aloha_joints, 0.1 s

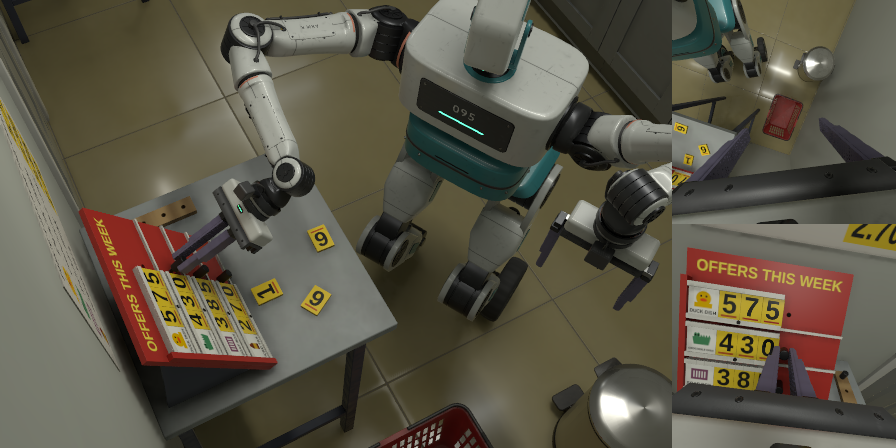R joints 112 35 -109 95 -134 82 94, 677 -274 183, 76 -42 -49, -49 -87 0, 16. L joints -12 136 38 87 -44 107 -155, 376 339 311, 0 0 -100, 0 100 0, 128. Torso joints 221. Camera 1073 293 1464, -42 -26 -87, -56 83 2
[-0.212, 2.376, 0.667, 1.519, -0.765, 1.865, -2.700, 1.00, 1.962, 0.607, -1.904, 1.661, -2.332, 1.438, 1.640, 0.13, 0.221]

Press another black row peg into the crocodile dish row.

[-0.217, 2.379, 0.668, 1.515, -0.764, 1.864, -2.701, 1.00, 1.945, 0.606, -1.909, 1.635, -2.346, 1.412, 1.634, 0.00, 0.221]
